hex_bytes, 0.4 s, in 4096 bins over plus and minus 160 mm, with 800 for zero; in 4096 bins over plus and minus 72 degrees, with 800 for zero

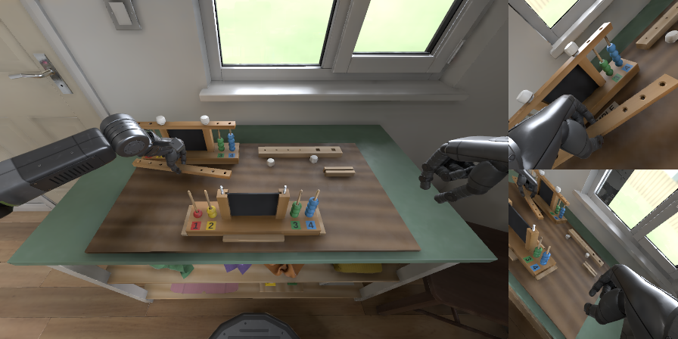R 328 264 201, 0 100 0, -27 -1 96, 5, tips 15 32 125, 16 61 125, 6 44 74, -10 40 66, -21 39 60. L -243 427 422, 0 100 0, -18 0 -98, 10, tips 15 -28 124, 15 -63 125, 7 -44 68, -10 -40 60, -21 -40 54. Base. Head 0 37. Camera 488, 0 72 69, 100 0 0

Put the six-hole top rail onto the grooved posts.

800800800800800800F2B800800800800800800800800800800800800800800800B1396E5028037FF7B8FFF8008008008008008008017FF7D88017F37ED7FB7F17E4800800800800800
